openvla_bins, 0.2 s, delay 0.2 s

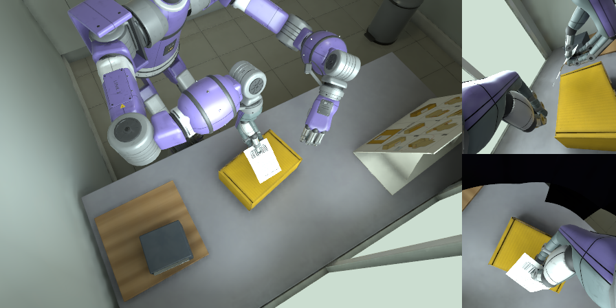R 74 -16 830, 44 85 29, -35 -13 93, 0, tips 15 40 124, 21 52 125, 4 50 125, -13 47 122. L 222 -48 863, -11 58 81, 35 -74 58, 0, tips 15 -41 124, 21 -51 126, 4 -49 125, -12 -51 122. Base. Camera 935, 3 -42 -91

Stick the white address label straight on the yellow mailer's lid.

129 132 140 126 127 123 0 128 128 128 128 128 128 128 128 128 128 128 128 128 128 128 128 128 128 0 128 128 128 128 128 128 128 128 128 128 128 128 128 128 128
